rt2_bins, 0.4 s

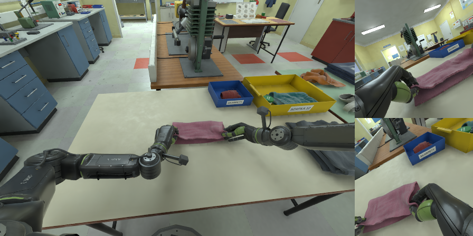R 528 -123 46, -1 83 -56, 92 -21 -32, 0, tips 16 45 122, 21 59 125, 4 57 124, -12 53 122, -28 56 109. L 492 91 30, 58 -21 -79, -81 -12 -57, 0, tips 16 -45 122, 22 -59 126, 4 -56 125, -12 -52 122, -28 -54 109. Base. Head 10 44. Camera 103 14 528, 71 12 -70, 17 -98 0

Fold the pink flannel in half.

0 128 128 128 128 128 128 255 128 128 128 128 128 128 128 128 128 128 128 128 128 128 128 127 128 127 133 159 136 224 126 149 134 128 117 131 128 121 130 128 120 128 128 121 128 128 128 128 128 128
